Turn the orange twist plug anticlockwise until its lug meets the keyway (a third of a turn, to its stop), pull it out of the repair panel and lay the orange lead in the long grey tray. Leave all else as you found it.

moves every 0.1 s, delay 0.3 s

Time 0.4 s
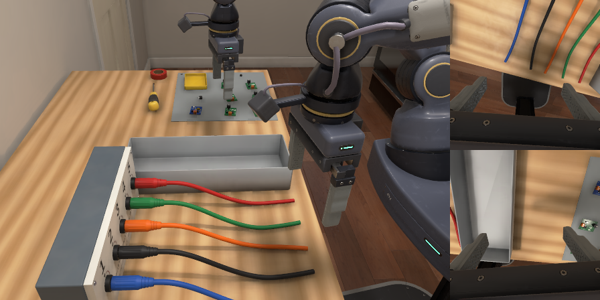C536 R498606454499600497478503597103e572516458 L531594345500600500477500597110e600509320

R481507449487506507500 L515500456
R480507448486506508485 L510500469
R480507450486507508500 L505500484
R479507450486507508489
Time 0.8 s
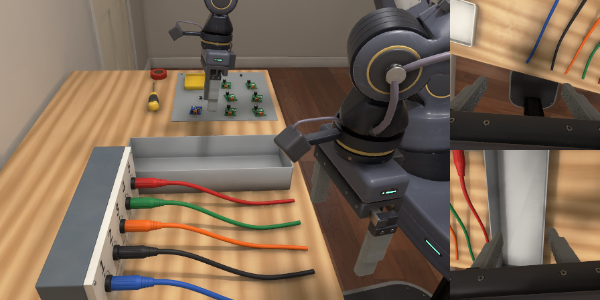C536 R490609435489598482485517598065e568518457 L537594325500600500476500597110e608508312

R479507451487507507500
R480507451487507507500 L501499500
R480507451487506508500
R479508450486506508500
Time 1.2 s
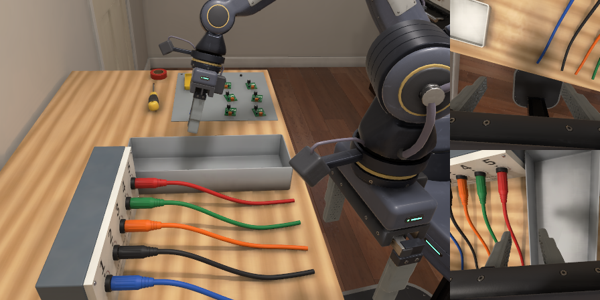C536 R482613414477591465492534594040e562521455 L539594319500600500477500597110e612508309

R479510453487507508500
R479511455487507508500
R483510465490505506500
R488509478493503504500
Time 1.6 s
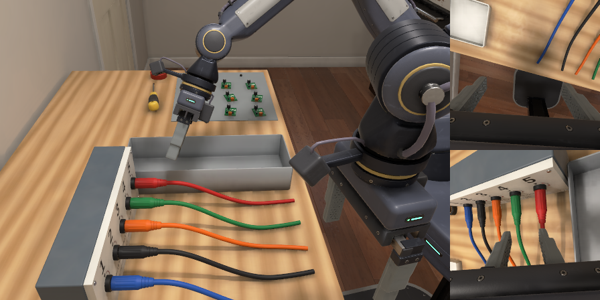C536 R473616393464580452496550586040e554526452 L539594319500600500477500597110e612508309

R493505489496502503500
R497502496
hold
R501499500
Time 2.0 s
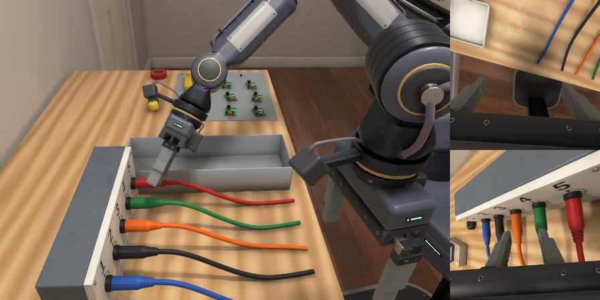C536 R466621380456571445498561579040e546534450 L539594319500600500477500597110e612508309

hold
hold
hold
R502498500 L502499500
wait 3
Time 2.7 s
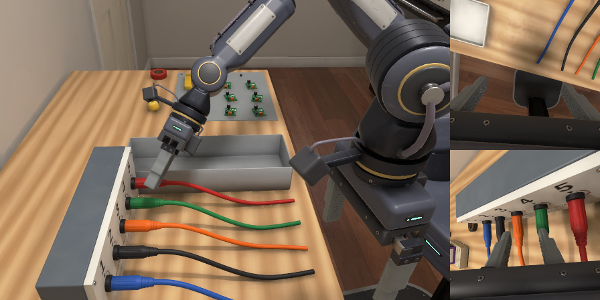C536 R466621380455570445498561579040e545535450 L539594319500600500476500597110e612508309

R501502495
R500506489500500500497
R500511481
R499515477500499500500
R496517476
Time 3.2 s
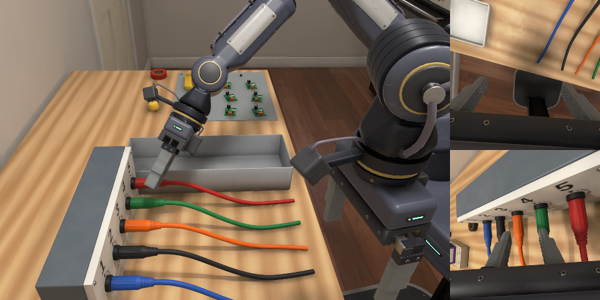C536 R466621379455570445498561579040e545535449 L539594319500600500477500597110e612508309

R493518479500499501494
R492517483
R492514487
R494509492
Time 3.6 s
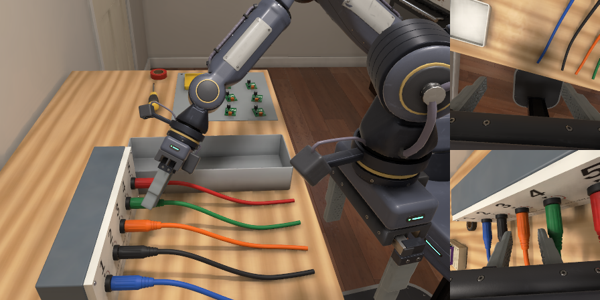C536 R465627371455570444497561579037e540539443 L539594319500600500477500597110e612508309

R497505495
hold
R500500499
hold
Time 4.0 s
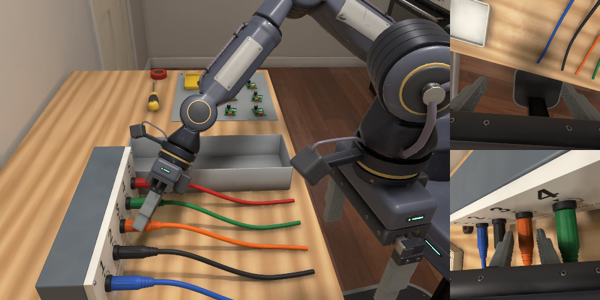C536 R461633365455570444496561579033e536545438 L539594319500600500477500597110e612508309

R501499500500500500467
hold
hold
hold
hold
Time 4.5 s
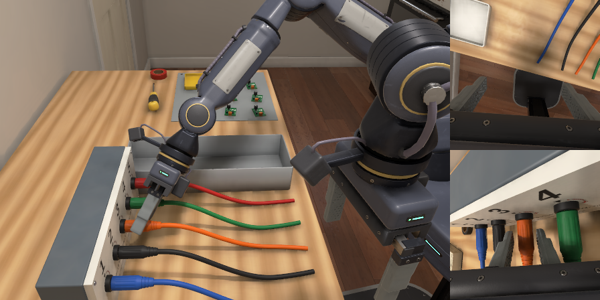C536 R461634364455570444496561579033e536546437 L539594319500600500476500597110e612508309

hold
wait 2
R501499499503500500500
R501499500507500500500
R501500500513499500500
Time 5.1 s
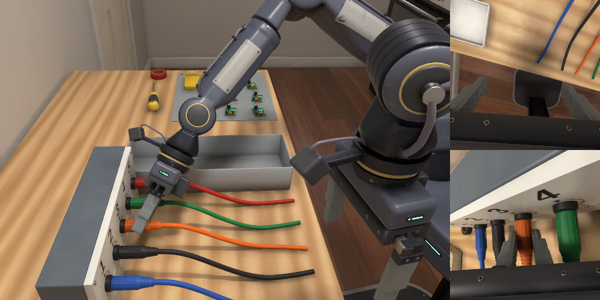C536 R461634364455570444497561579021e536546437 L539594319500600500477500597110e612508309

R501500501518499501500
R501500501520500501500
R501499501520500501500
R501499501520500501500
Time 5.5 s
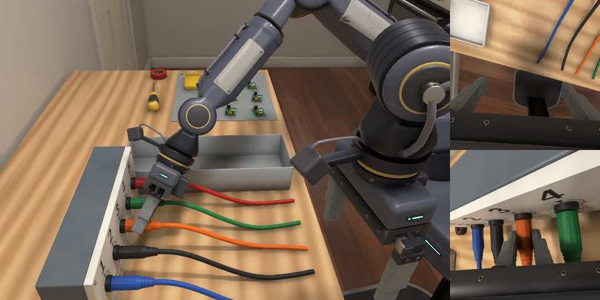C536 R461634364455574450497554584021e537542430 L539594319500600500476500597110e612508309

R501499501520499502500
R501499501520499501500
R501499501519499501500
R501499501519499501500
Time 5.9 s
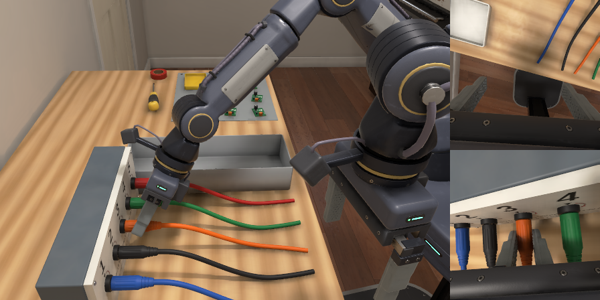C536 R461635365455586475496526596021e546537404 L539594319500600500477500597110e612508309

R501498501519499501500
R501498501519499501500
R501498501518499501500
R501498501518499501500
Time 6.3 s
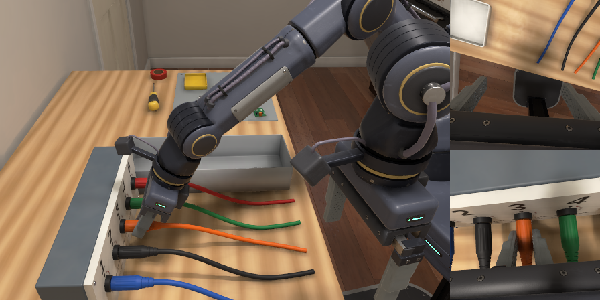C536 R461635366454589496496502600021e550540392 L539594319500600500477500597110e612508309

R500498501519499501500
R500498501519499501500
R500498501518499501500
R500498501518499501500
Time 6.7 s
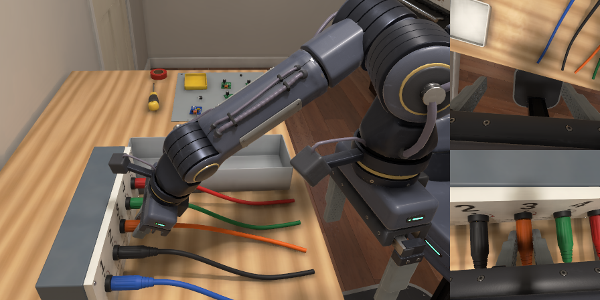C536 R461635366453586520496476597021e554547380 L539594319500600500477500597110e612508309

R500498501518499501500
R500498500515499501500
R500498500511499501510
R500498500506499501500
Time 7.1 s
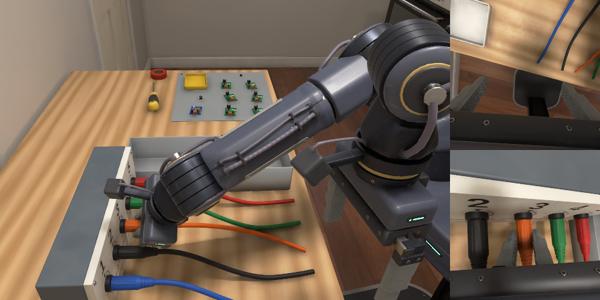C536 R461634367452577541497451587021e555557372 L539594319500600500477500597110e612508309

hold
hold
hold
hold
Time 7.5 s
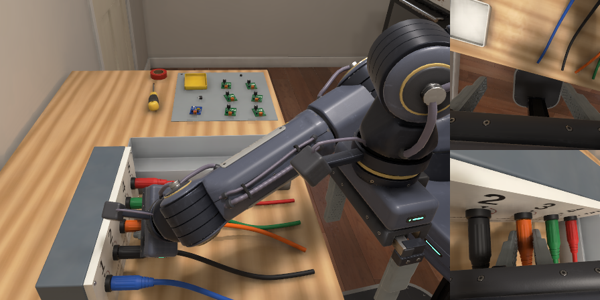C536 R461634367451569554497437578021e555565368 L539594319500600500477500597110e612508309

R501499501499500500500
R501499501496500500500
R501500501492500499500
R501500500486500499500
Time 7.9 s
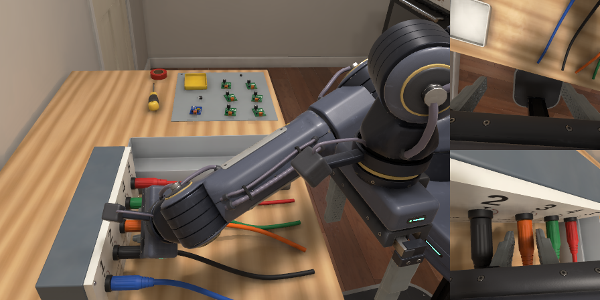C536 R461634367450568553497437578031e555565368 L539594319500600500476500597110e612508309

R501499500482500499500
R501499500480500500500
R501499500480500500500
R501499499480500499500
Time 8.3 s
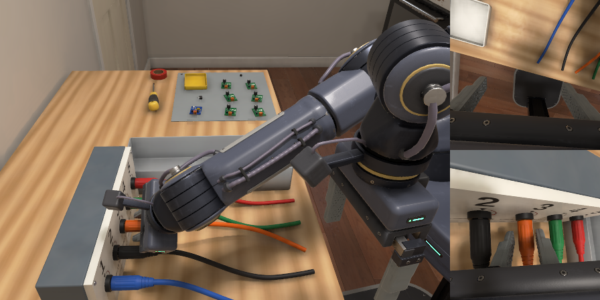C536 R461634366451576543496449586031e555560370 L539594319500600500477500597110e612508309

R501499499480500499500
R501499500480500499500
R501499500480499499500
R501499500481499499500
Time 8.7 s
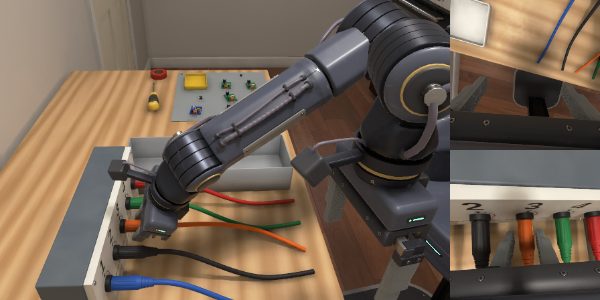C536 R461634366452585520496475597031e554548378 L539594319500600500477500597110e612508309

R501499500481500499500
R501498500484500499500
R501498501488500500500
R501498500493500500500
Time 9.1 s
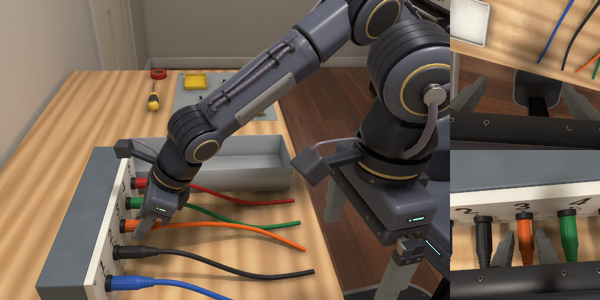C536 R461634365453588495495503600031e551540390 L539594319500600500477500597110e612508309

hold
hold
hold
hold
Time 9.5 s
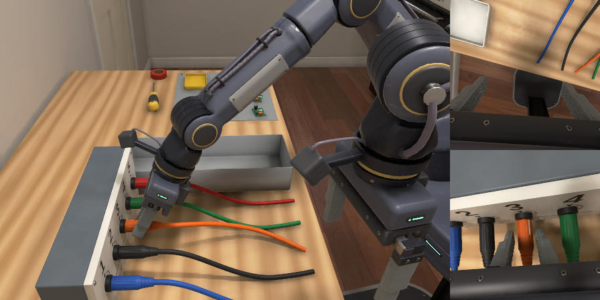C536 R461634365453587482496518598031e547537401 L539594319500600500477500597110e612508309

R501500501
hold
R501500501
R501500501
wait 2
R501499500500500500469
hold
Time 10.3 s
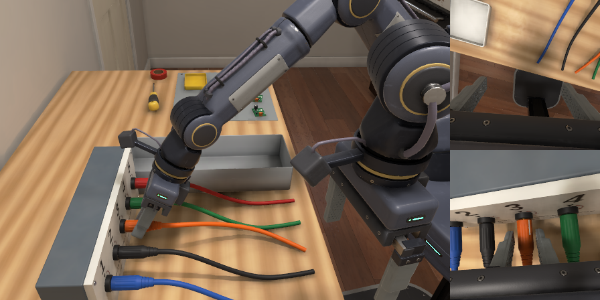C536 R461634365454587482496517598031e547537401 L539594319500600500477500597110e612508309

hold
hold
hold
hold
R501499500501500500500
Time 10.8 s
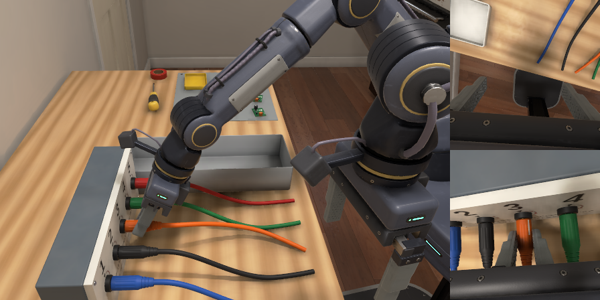C536 R461634365454587483496517598021e547537401 L539594319500600500477500597110e612508309

R501499501504500500500
R501499501507500500500
R501499501512500501500
R501499501516500501500
R500499501518500501500
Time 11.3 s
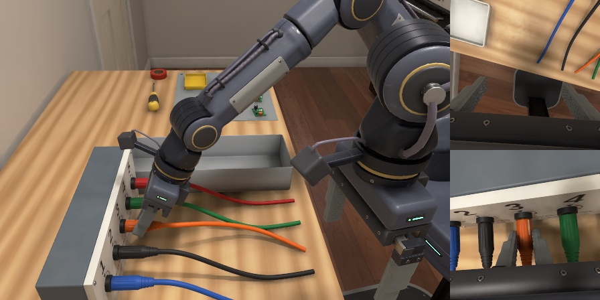C536 R461634365454588486496514599021e548537399 L539594319500600500476500597110e612508309

R500499501518500501500
R500499501518500501500
R500499501518500501500
R500499501517500501500
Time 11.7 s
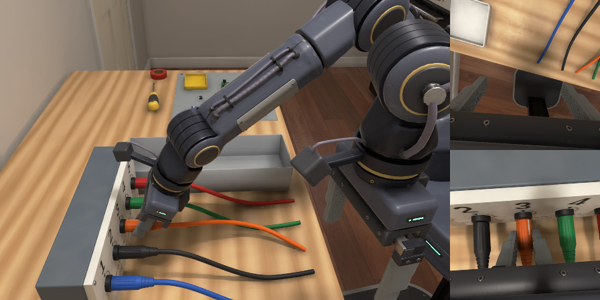C536 R461634366453588506496490599021e552541387 L539594319500600500477500597110e612508309

R500499501518500501500
R500499501518500501500
R500499501518500501500
R500499501517500501500
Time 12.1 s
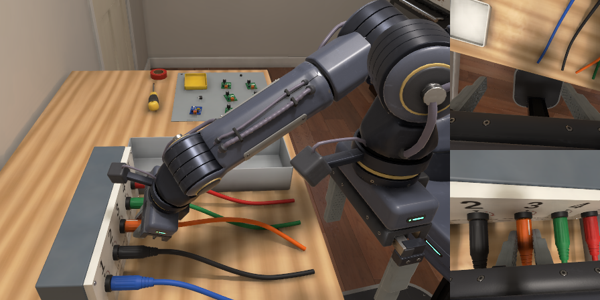C536 R461634366452583529496465594021e555549377 L539594319500600500477500597110e612508309

R500499501516500501500
R500499501512500501500
R500499501507499500500
R501499501504499500500
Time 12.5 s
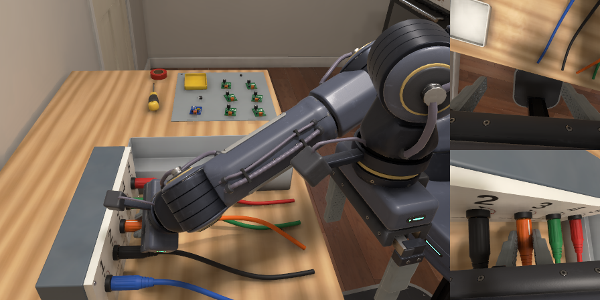C536 R461634367451570551497440580021e556563369 L539594319500600500477500597110e612508309

R503499501
R506499501
R509499501
R513499501
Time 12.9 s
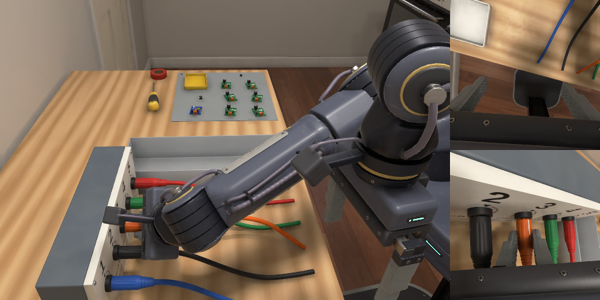C536 R461634367450566556497434575021e556566368 L539594319500600500476500597110e612508309

R514499501
R510499501
hold
hold
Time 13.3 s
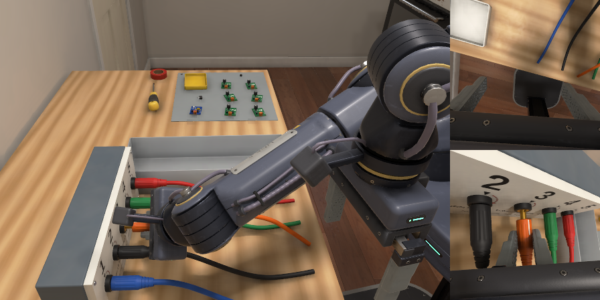C536 R465634367450566556497434575021e558564366 L539594319500600500477500597110e612508309

hold
hold
hold
R501498501
hold
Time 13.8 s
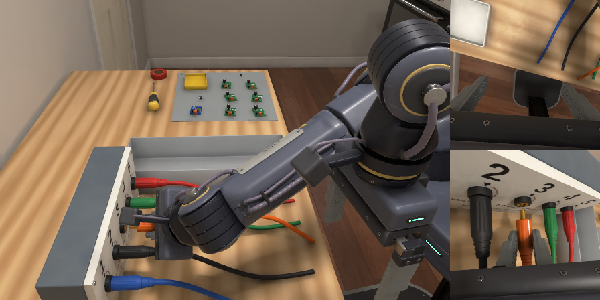C536 R466634367450566556497434575021e560562365 L539594319500600500477500597110e612508309

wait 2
R501492501498500500500
R503484501495500499500
R505470501491500499500
R506460501487500499500
R506452503485500499500
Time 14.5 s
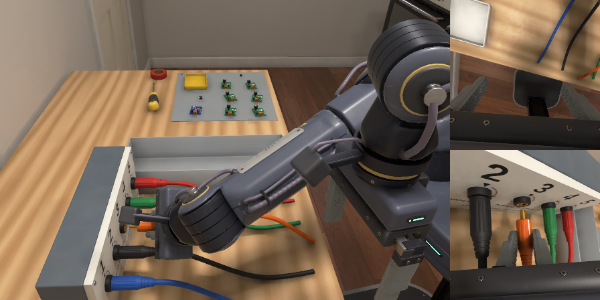C536 R466633367450567556497435576021e560561366 L539594319500600500477500597110e612508309

R506451508485500499500
R505452514485500499500
R504453519484501499500
R502457525485502499500
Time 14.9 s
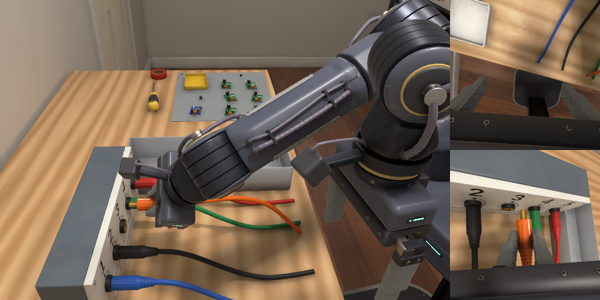C536 R468618367451575544496448585021e564545372 L539594319500600500477500597110e612508309

R501460531485503500500
R500467537485503500500
R498472542484503499500
R496480545484503499500
